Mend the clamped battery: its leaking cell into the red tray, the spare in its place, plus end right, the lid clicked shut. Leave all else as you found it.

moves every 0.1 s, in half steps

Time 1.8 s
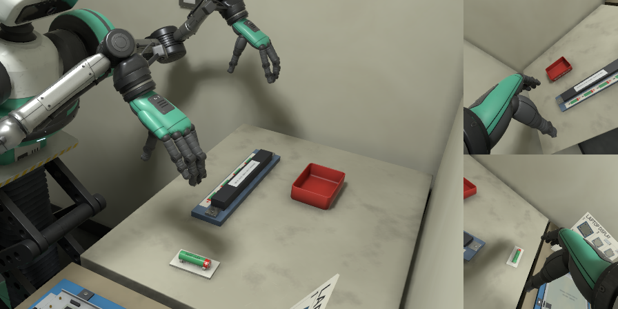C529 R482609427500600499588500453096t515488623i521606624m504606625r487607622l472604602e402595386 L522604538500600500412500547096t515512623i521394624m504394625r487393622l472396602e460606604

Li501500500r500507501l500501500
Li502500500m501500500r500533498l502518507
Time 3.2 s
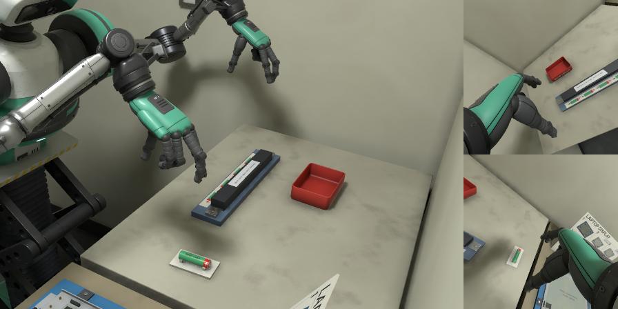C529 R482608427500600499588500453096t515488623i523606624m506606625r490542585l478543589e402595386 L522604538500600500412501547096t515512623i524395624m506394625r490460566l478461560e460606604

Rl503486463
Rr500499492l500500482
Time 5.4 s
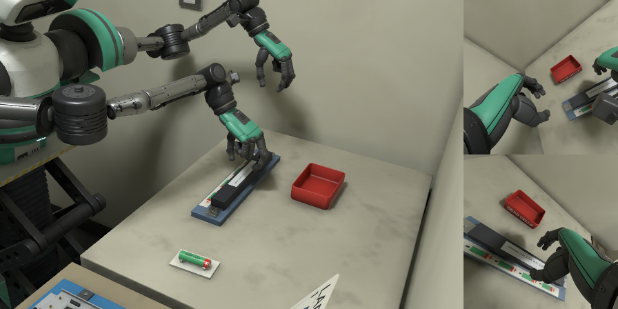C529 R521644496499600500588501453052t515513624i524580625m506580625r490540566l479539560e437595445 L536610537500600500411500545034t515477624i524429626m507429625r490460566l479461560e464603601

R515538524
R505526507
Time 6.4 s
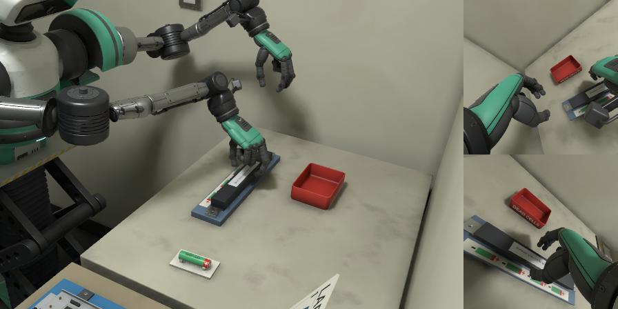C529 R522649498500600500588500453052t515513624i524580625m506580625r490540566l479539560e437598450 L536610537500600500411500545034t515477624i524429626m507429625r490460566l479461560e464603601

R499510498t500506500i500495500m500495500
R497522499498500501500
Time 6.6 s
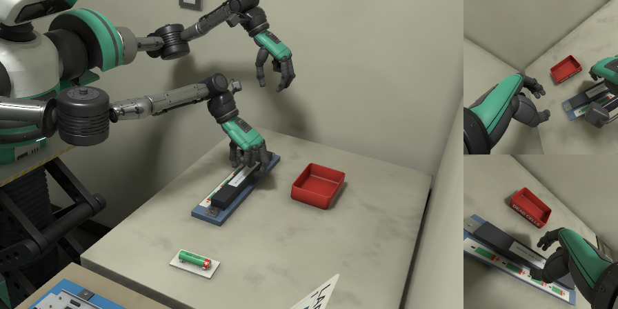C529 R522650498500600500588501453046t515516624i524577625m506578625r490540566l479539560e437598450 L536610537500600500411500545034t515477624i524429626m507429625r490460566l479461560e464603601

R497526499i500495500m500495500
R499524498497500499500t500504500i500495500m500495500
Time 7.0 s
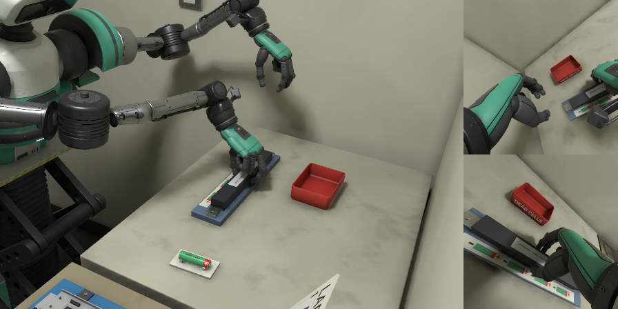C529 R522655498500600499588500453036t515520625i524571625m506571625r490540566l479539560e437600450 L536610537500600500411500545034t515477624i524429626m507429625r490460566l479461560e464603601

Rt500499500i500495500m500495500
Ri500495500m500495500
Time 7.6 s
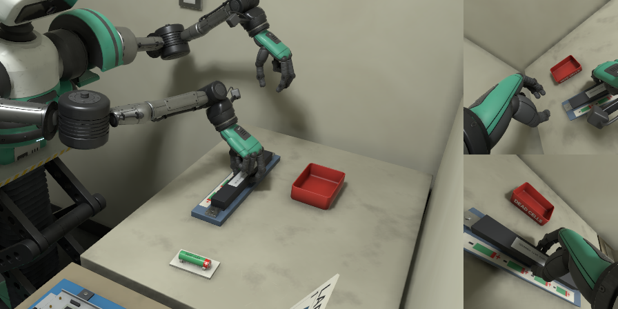C529 R522655497500600499588500453030t515522624i523567625m506568625r490540564l479539558e437600450 L536610537500600500411500545034t515477624i524429626m507429625r490460566l479461560e464603601

Rr500500497l501501497
R499494498t505541483i498478492m499479491r500500497
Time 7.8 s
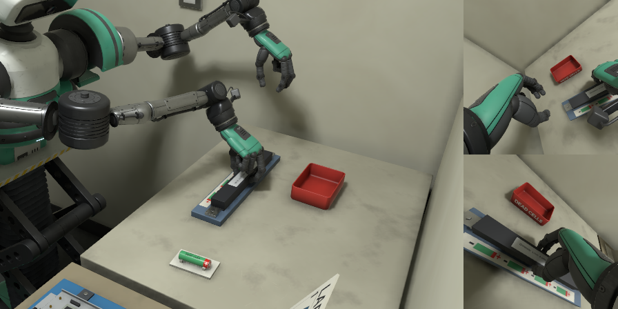C529 R522655498500600499588500453030t514523624i523567625m505567625r490540562l479540556e437600450 L536610537500600500411500545034t515477624i524429626m507429625r490460566l479461560e464603601

R499488498r500500497l500500498
R499482498r500500497l500500498
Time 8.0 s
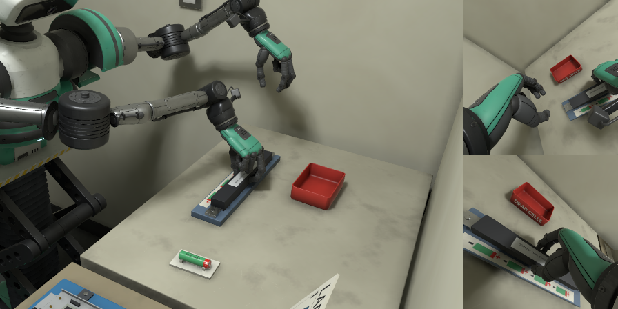C529 R522654497499600499588500453030t515522624i524567625m506567625r490540561l479540555e437600450 L537610537500600500411500545034t515477624i524429626m507429625r490460566l479461560e464603602

R500476500
R500462500t504541483r500501497l500501498
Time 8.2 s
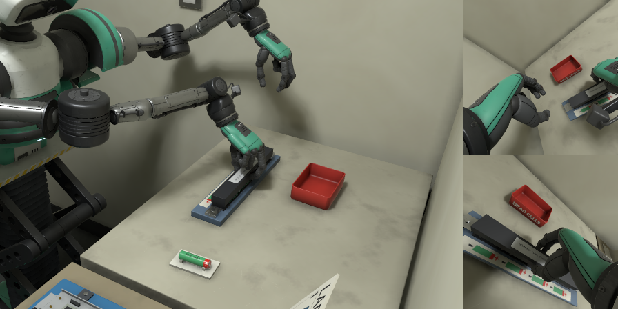C529 R522651497500600499588499453029t515522624i525567625m506567625r490540559l479540554e437599450 L536610537500600500411500545034t515477624i524429626m507429625r490460566l479461560e464603601

R497460497
R487448484
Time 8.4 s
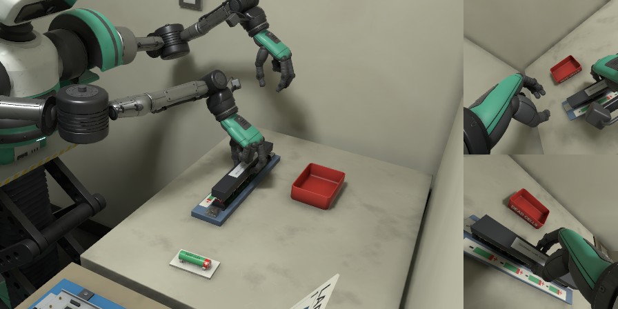C529 R521647497500600499588499453029t515522624i525567625m506567625r490541558l478541553e437597449 L536610537500600500411500545034t515477624i524429626m507429625r490460566l479461560e464603601

R470444465r500501498l500501498
R452458442
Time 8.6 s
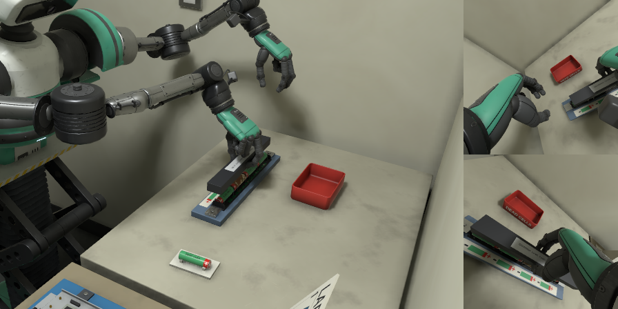C529 R518641493500600499588499453029t515522624i525567625m506567625r490541557l478541551e437594443 L537610537500600500411500545034t515477624i524429626m507429625r490460566l479461560e464603601

R436480425e481500389
R428492417r499502499
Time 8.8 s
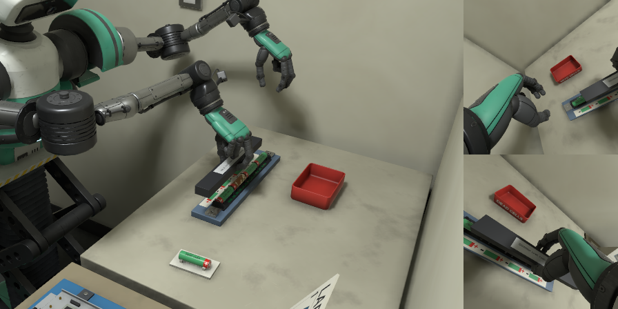C529 R510639485501600499588499453029t515522624i525567625m506567625r490542556l478541551e436593432 L536610537500600500411500545034t515477624i524429626m507429625r490460566l479461560e464603601

R426496416501500502500
R426494416
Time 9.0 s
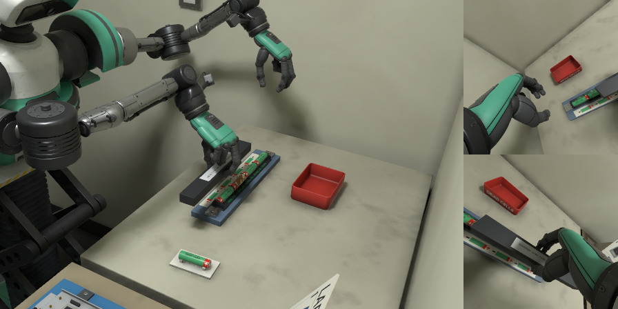C529 R503639476501600499588499453029t515522624i525567625m506567625r490543556l478542551e432594420 L536610537500600500411500545034t515477624i524429626m507429625r490460566l479461560e464603601

R426496416
R426496416
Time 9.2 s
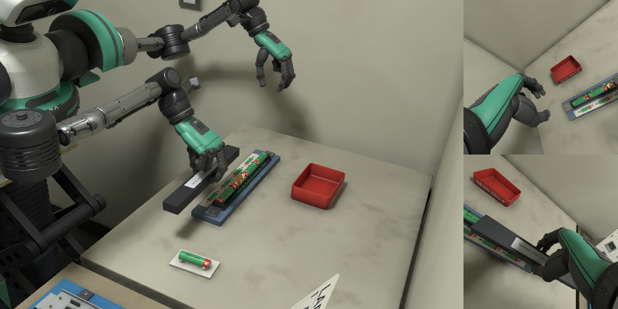C529 R495638467501600499588499453029t515522624i525567625m506567625r490543555l478542551e426593410 L536610537500600500411500545034t515477624i524429626m507429625r490460566l479461560e464603601

R426496416
R426496416501500502500
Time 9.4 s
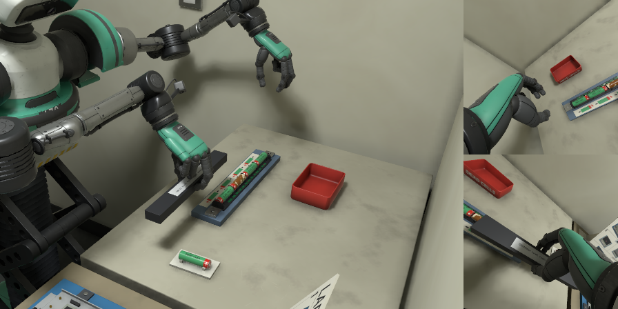C529 R487638458500600500588499453029t515522624i525567625m506567625r490543555l478542551e420593400 L536610537500600500411500545034t515477624i524429626m507429625r490460566l479461560e464603601

R426496416
R426496416
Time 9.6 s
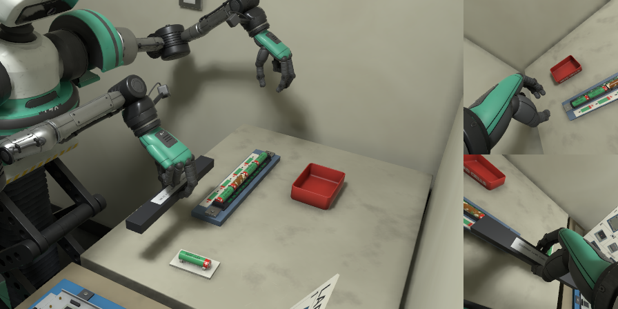C529 R480637450501600500588500453029t515522624i525567625m506567625r490543555l478542551e411593392 L536610537500600500411500545034t515477624i524429626m507429625r490460566l479461560e464603601

R428496417
R432496422
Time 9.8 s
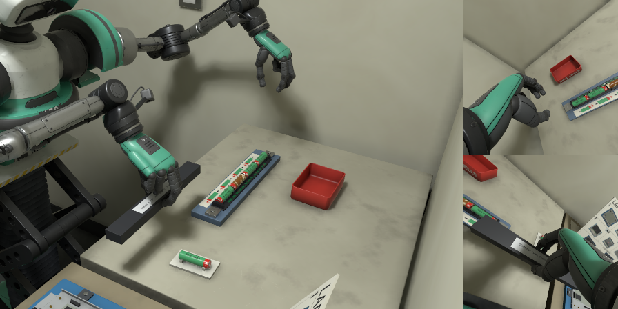C529 R472637441501600500588500453029t515522624i525567625m506567625r490543555l478542551e401593385 L536610537500600500411500545034t515477624i524429626m507429625r490460566l479461560e464603601

R439498432
R455498450
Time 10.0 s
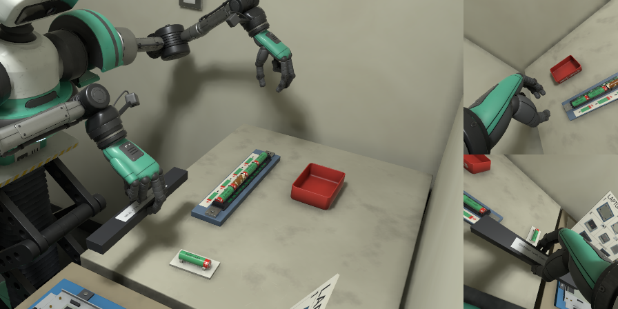C529 R466637434500600500588500453029t515522624i525567625m506567625r490543555l478542551e391593380 L536610537500600500411500545034t515477624i524429626m507429625r490460566l479461560e464603601

R472498469
R487500486
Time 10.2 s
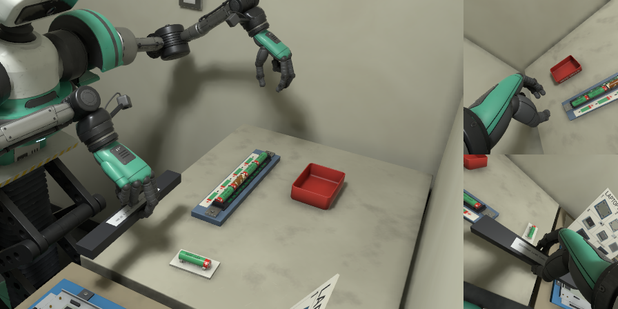C529 R464637432500600500588500453029t515522624i525567625m506567625r490543555l478542551e386593379 L536610537500600500411500545034t515477624i524429626m507429625r490460566l479461560e464603601

hold
hold
R500498500
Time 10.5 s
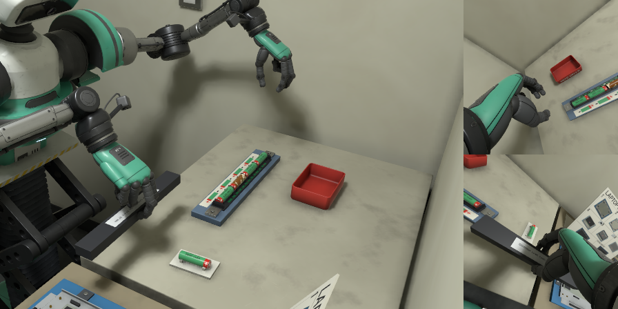C529 R464637432500600500588500453029t515522624i525567625m506567625r490543555l478542551e385593378 L536610537500600500411500545034t515477624i524429626m507429625r490460566l479461560e464603601

Rt505539484i496480493m499481491 L499500498
Rt504536487i497481494m499483493 L496506491
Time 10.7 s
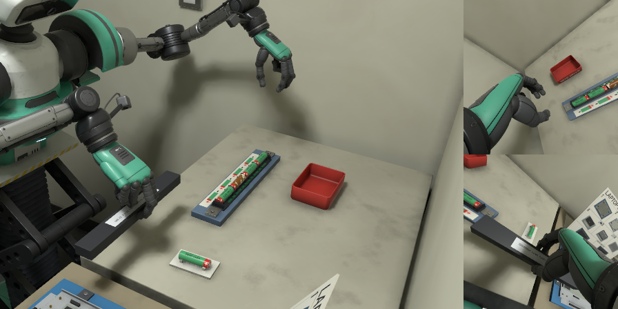C529 R464637432500600500588500453029t515522624i524567625m506567625r490543555l478542551e385593378 L536610537500600500411500545034t515477624i524429626m507429625r490460566l479461560e464603601

Rt504534488i497482494m500484493 L492514482
Rt503532489i498483494 L484528463
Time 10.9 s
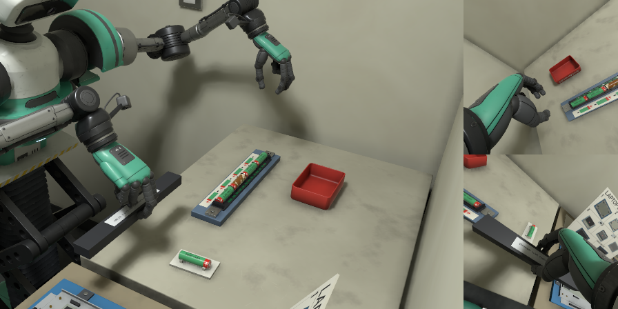C529 R464637432500600500588500453030t515522624i524567625m506567625r490543555l478542551e385593378 L536612535500600500411500545034t515477624i524429626m507429625r490460566l479461560e464604601

Rt503531490i498484495m500485494 L478540447
Rt503530490m499486494 L474550433
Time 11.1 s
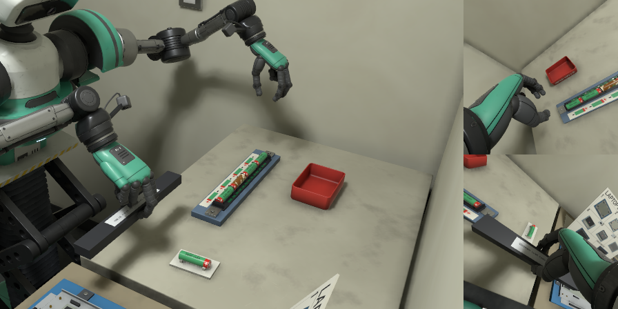C529 R464637432500600500588500453030t516522624i523567625m507567625r490543555l478542551e385593378 L533616530500600500411500545034t515477624i524429626m507429625r490460566l479461560e465606600

Rt503529491 L471556425
Ri498485496m499486495 L469558422
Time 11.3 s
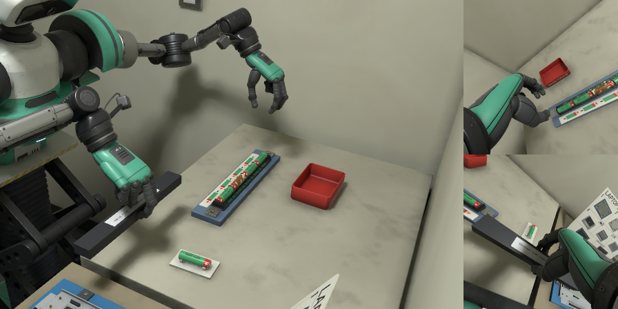C529 R464637432500600500588500453030t516522624i524567625m506567625r490543555l478542551e385593378 L530622522500600500411500545034t515477624i524429626m507429625r490460566l479461560e467610597

Rt502529491 L469558422499500498500
L467558423
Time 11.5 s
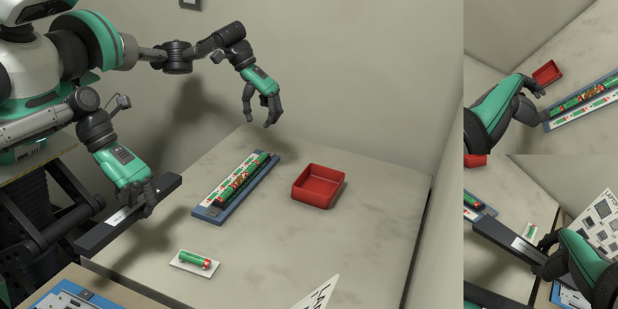C529 R464637432500600500588500453030t516522624i523567626m506567625r490543555l478542551e385593378 L527628513500600500411500545034t515477624i524429626m507429625r490460566l479461560e469614594

L467558423
L469558422502500499500
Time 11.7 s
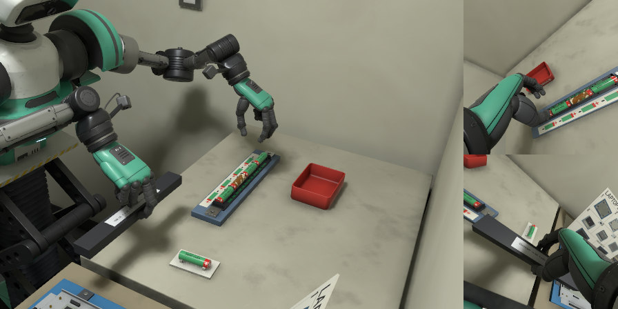C529 R464637432500600500588500453030t516522624i523567626m506567626r490543555l478542551e385593378 L523634505500600500411501545034t515477624i524429626m507429625r490460566l479461560e470619589

Rt502528491m499486494 L470558424
L474560437
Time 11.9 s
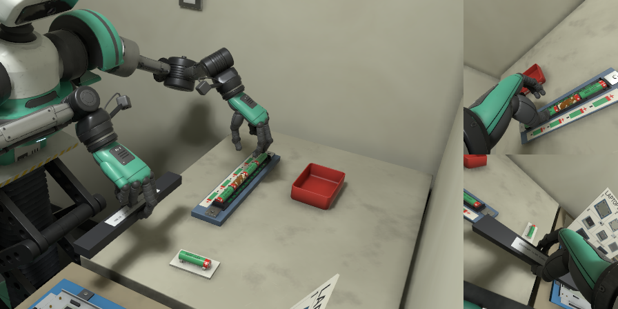C529 R464637432500600500588500453030t516522624i523567626m506567625r490543555l478542551e385593378 L520640497501600501411500545034t515477624i524429626m507429625r490460566l479461560e472624583

L481560454
L490550476
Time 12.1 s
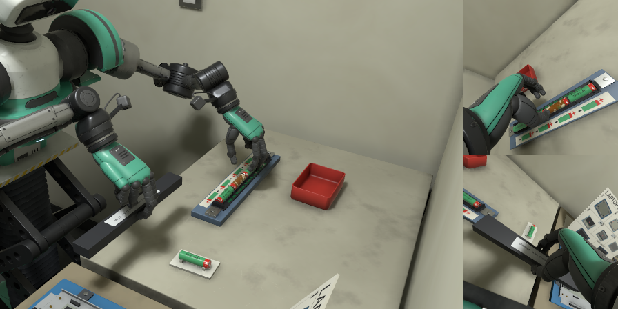C529 R464637432500600500588500453030t516522624i523567626m506567625r490543555l478542551e385593378 L518646492501600501411500545034t515477624i524429626m507429625r490460566l479461560e472627580

L497532493
Rt501527492m500487495 L500516500
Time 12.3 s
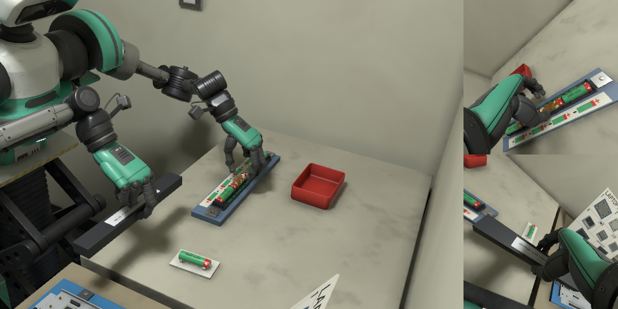C529 R464637432500600500588500453030t516522624i523567626m506567625r490543555l478542551e385593378 L518650491501600501411500545034t515477624i524429626m507429625r490460566l479461560e472629580

hold
hold
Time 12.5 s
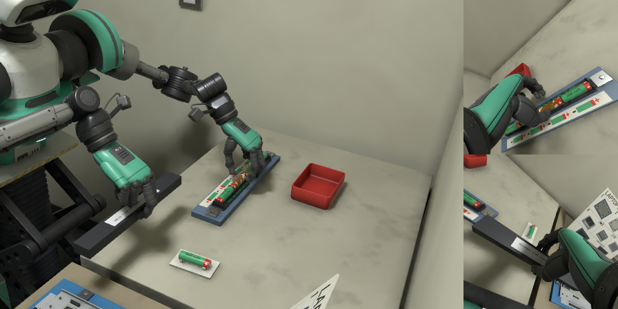C529 R464637432500600500588500453030t515522624i523567626m506567625r490543555l478542551e385593378 L518651491501600500411501545034t515477624i524429626m507429625r490460566l479461560e471629580

Rt502528492
hold
hold
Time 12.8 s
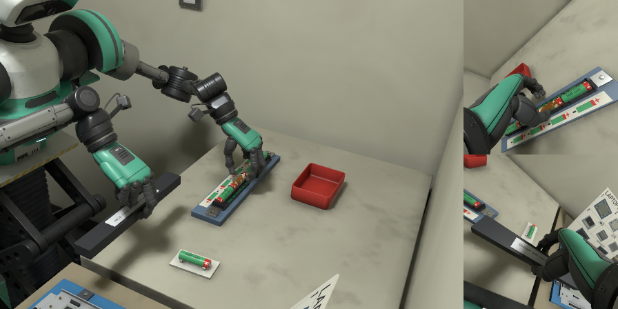C529 R464637432500600500588500453030t515522624i523567626m506567625r490543555l478542551e385593378 L518651491501600500411501545034t515477624i524429626m507429625r490460566l479461560e471629580

L498498501
hold
hold
L500498500
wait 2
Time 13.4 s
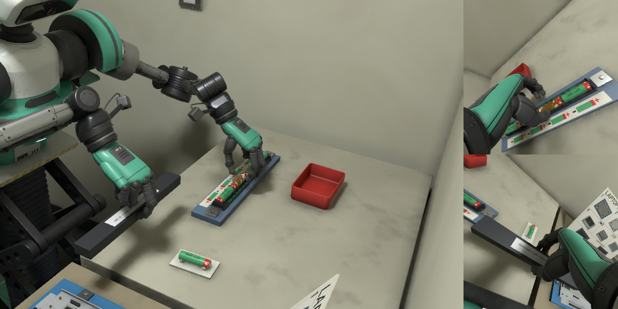C529 R464637432500600500588500453030t515522624i523567626m506567625r490543555l478542551e385593378 L517651491501600500411501545034t515477624i524429626m507429625r490460566l479461560e471629580

L495504498t500496501i500506500m500504501
L492510497
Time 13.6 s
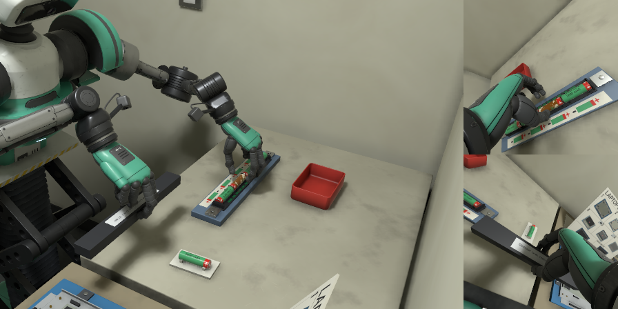C529 R464637432500600500588500453030t515522624i523567626m506567625r490543555l478542551e385593378 L517651491501600500411501545033t515477624i524429626m507429625r490460566l479461560e471629580

L492520497499502503500t500495500i500506500m500505500
L492526497t500494500i500506500m500506500
